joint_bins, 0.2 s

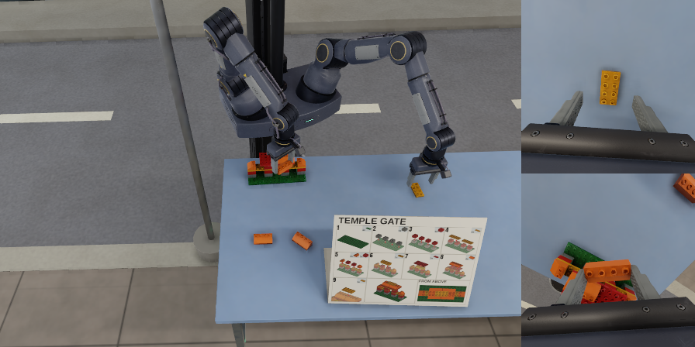R joints -14 29 -1 116 -29 44 16, 400 -147 150, 0 -1 -100, 32 -95 1, 62. L joints 7 56 -12 69 -13 51 -18, 581 328 49, 0 0 -100, -21 -98 0, 74. Torso joints 516. Base. Camera 1223 -511 1185, -61 21 -77, 35 94 -2

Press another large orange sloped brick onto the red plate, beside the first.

114 122 122 142 132 123 166 122 128 128 128 128 128 128 128 171 128 128 128 128
